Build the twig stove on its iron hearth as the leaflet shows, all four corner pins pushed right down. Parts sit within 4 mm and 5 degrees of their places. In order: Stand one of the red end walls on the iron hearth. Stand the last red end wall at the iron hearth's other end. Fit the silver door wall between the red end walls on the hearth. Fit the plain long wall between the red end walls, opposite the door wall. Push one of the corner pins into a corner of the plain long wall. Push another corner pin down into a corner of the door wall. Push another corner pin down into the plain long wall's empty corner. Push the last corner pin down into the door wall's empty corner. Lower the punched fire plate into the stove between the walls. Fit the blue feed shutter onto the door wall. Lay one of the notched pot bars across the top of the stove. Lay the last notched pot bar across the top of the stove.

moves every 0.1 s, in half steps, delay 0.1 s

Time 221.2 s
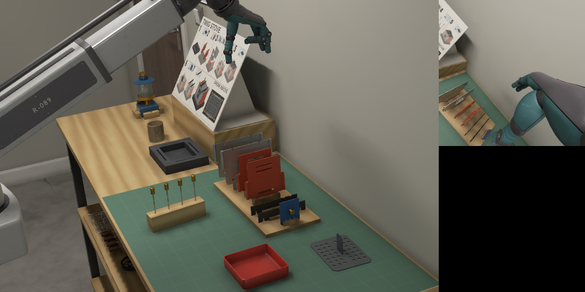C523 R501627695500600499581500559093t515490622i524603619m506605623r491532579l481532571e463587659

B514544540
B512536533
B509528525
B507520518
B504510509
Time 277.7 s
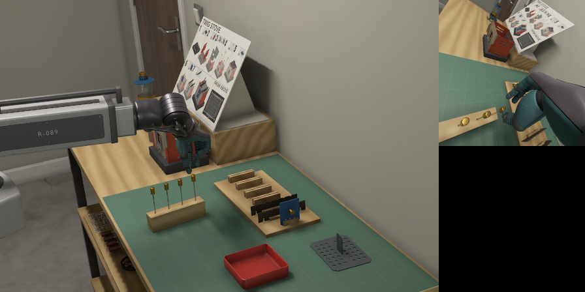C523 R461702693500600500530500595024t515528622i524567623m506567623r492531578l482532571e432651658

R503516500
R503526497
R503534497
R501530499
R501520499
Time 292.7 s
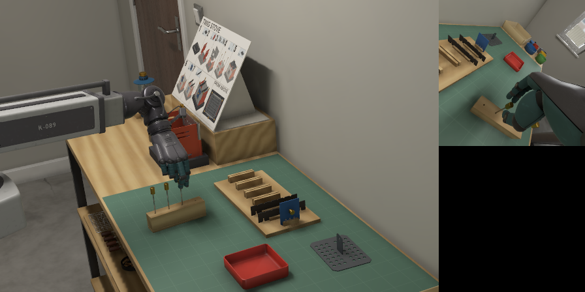C523 R452710688500600500546500411024t515528622i523567623m507567623r491531578l482532570e417657695

Rt500501500i500499500m500499500
Rt500504500i500496500m500495500
Rt500504500
Rt500504500i500496500m500495500
Rt500504500i500496499m500495500
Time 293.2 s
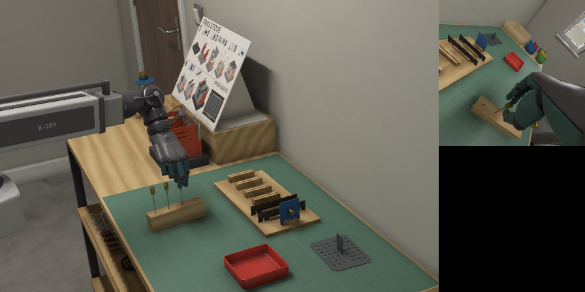C523 R452710688500600500546500411017t515531622i523564623m507563623r491531578l482532570e417657695

Ri500496499m500495500
Rt500504500m500495500
Rm500495500
Rt500504500m500495500
Rt500499500m499500500
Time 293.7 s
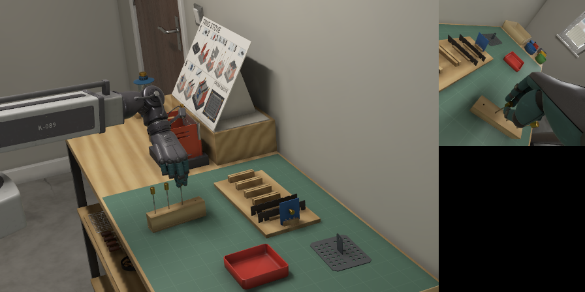C523 R452710688500600500546500411007t515536622i523560622m507556623r491531578l482532570e417657695

Rm500501500
hold
Rt500505499i500503501m500496499r500500499l501500500
Rt500506499r500499496l501500497
Rl501499496
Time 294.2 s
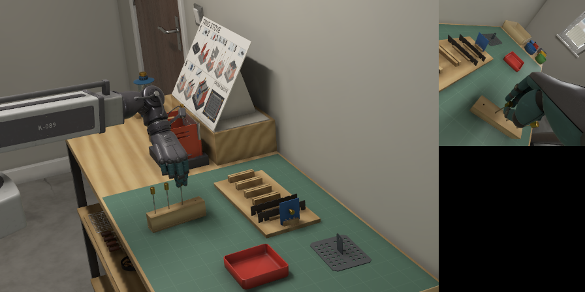C523 R452710688500600500546500411007t515537622i524562623m506555623r491531577l482532569e417657695

Rt500505499m500497499r500499496l501499496
Rt500505499i500499500m500496499r500499496l501500497
Ri500498500r500499496
Rt500505498r500499496l501500498
Rt500505498i499497499r500499496l501500498
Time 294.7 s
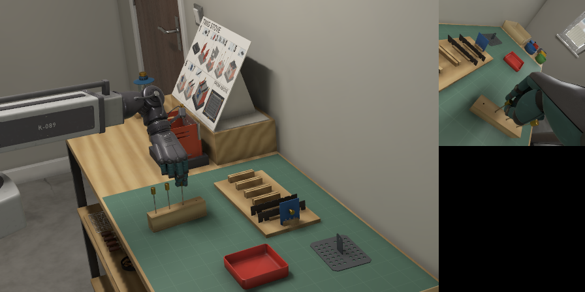C523 R452710688500600500546500411002t515540622i524562623m506551622r492530572l483531564e417657695

Rt500506497i499496499m500499499r500499496l501500498
R503488500t500506498r500500496l501500498
R503472500l501500498
R501454501r500500497
R501440501t501505498r500500497
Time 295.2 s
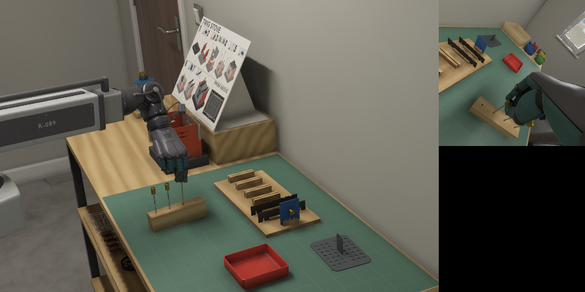C523 R452705688500600500546500411001t515541621i523562623m506551622r492529568l483531560e417653695

R500434506500498500500i499495499r500500497
R500438514500494500500t501506498i499494499m500499500r500500497l501500499
R493452538500486500500t501507498m500498500r500500497l501500499
R487468567500476500500t501508497r500500497l501500499
R482472592500466500500i499493498m499498499l500500499
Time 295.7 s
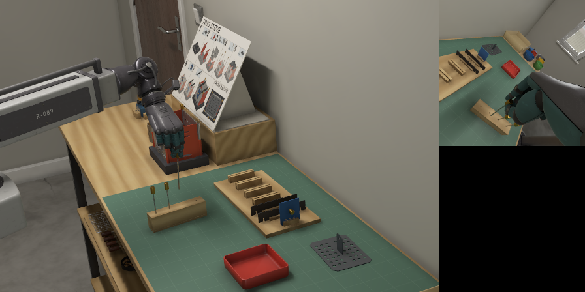C523 R450690696500600500556500417000t515541621i523562623m506550622r492529565l483531558e413641700

R479472609500460500500t501509496r499500497
R478472616500458500500t502508497m500497498
R478472616500456500500
R478470616501456501500
R478470616503456500500
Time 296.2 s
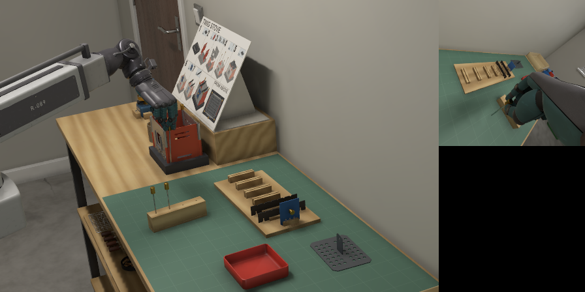C523 R444682724500600499581500442000t516541621i524562623m506549621r492529564l482531557e405636716

R478470616503456500500
R476470617501456501500
R478470616501456501500
R478470616503456500500
R478470616503456500500
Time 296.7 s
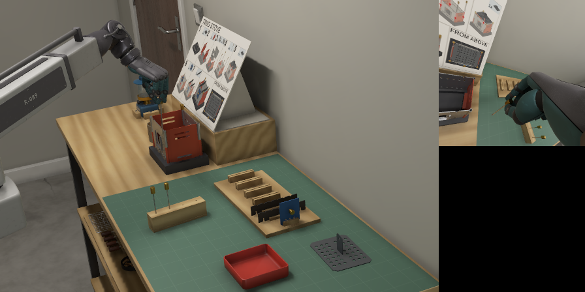C523 R436673759500600499599500483000t516541621i524562623m507549621r492529564l482531557e397627739

R478470616503456500500
R478470616503456500500
R479472615501456501500
R481476605501460501500
R483486591503466500500
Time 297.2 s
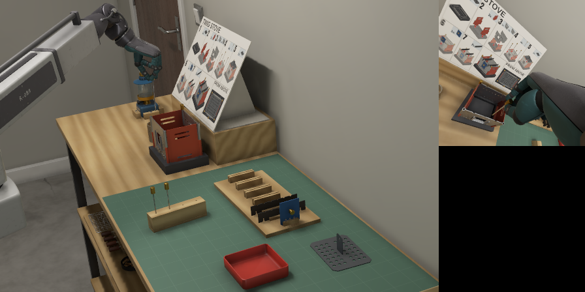C523 R429666788500600499598501520000t516541621i524562623m507549621r492529564l482531557e394621754

R489510565503476500500
R496532538503484500500
R500538517
R501532504
R503518500t500505499i499495499m499499500r500500499
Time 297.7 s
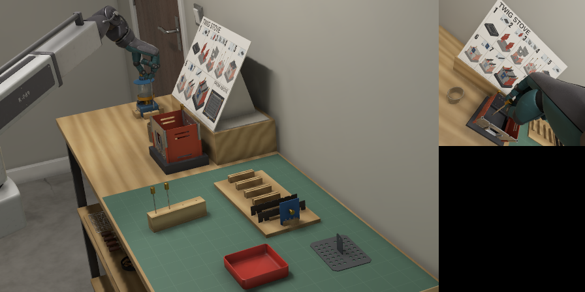C523 R427671801500600500593500536000t516541621i524562623m507549621r492529564l482531557e393624764

R503506497l501500501
Rr500501500l501500502
Rt500505498
Rt500502499i500496499m501500500r500501501l501500503
Rr500500502l501500504
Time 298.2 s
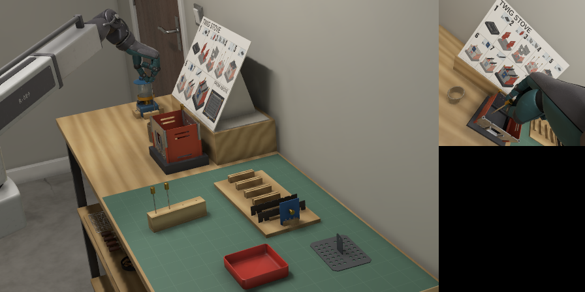C523 R427672801500600500593500536000t515541622i524562623m506549622r492529565l483531558e393626764

Rt500503499r499500503l501500504
Rt501505498i499496499m500499500
Ri499495499r500500499
Rt501506497m499498499r500500497l501500500
Rt501506498l501500499
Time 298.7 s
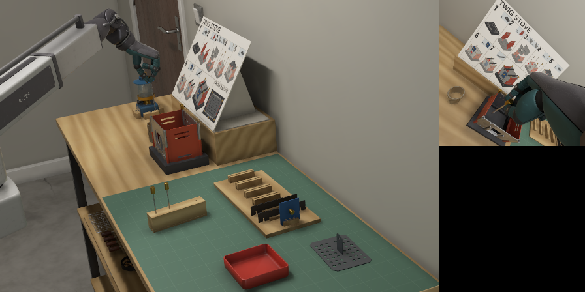C523 R427672801500600500593500536000t515541622i524562623m506549622r492529569l483531561e393626764

Rr500500497
R499502499t500503499i499497499m500501500r500500498l501500501
R490508501r499500500
R483512506r499500501l501501503
R482514507t501503499
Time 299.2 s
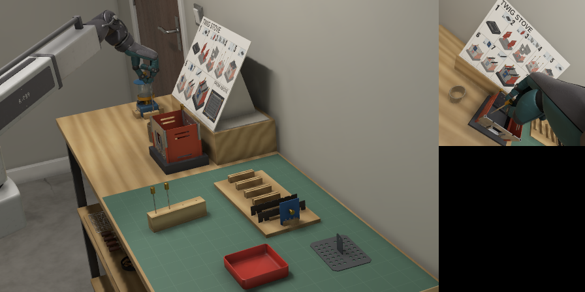C523 R425674801500600500593500536000t515540622i524562622m506549622r492529568l483530560e392626764

R487510504
R497504500t501504499i499495500m500499500
R501500499t501503499i499496499l501500501
hold
hold
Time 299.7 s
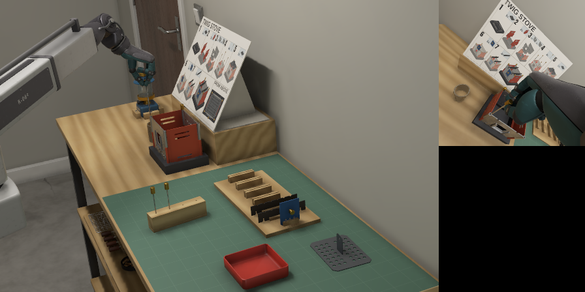C523 R422676802500600500593500536000t515540622i524562623m506549622r492530569l483531562e389628765

R503502500r500500499l501500502
R503504500t501505498
R503506500t501506498l501500501
R501510499t501507497i499496499m500499499r500500497l501500499
R501512499t501504499i500497499m501500500r500500498
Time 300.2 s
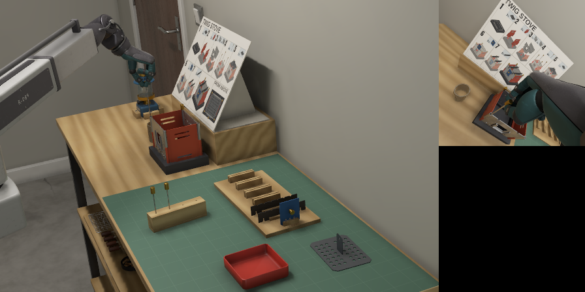C523 R422677802500600500593500536000t515540622i523562623m506549622r492530569l483531562e389630765

R503512497r500500499l501501501
R504508499t501504499i499495499m500499500
Rt501506498r500500499l501500501
Rm499498499r500500497l501500499
R501500499
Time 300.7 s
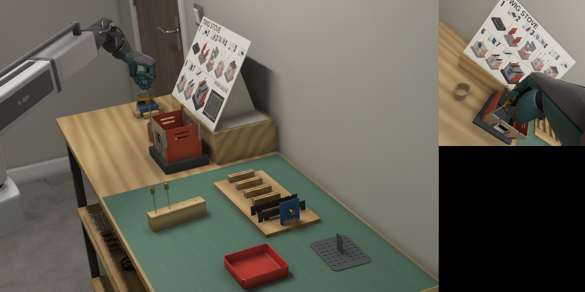C523 R423679802500600500593500536000t516541622i524562623m506549622r492530569l483531562e389631765

R501502499i499494499r499500496l501500499
R501508499t501505498i500495499m500499500r499500498
R503518497t501504499i500496499m501500500r499500500l501500501
R503534494r500500501l501500503
R503548494r500500501
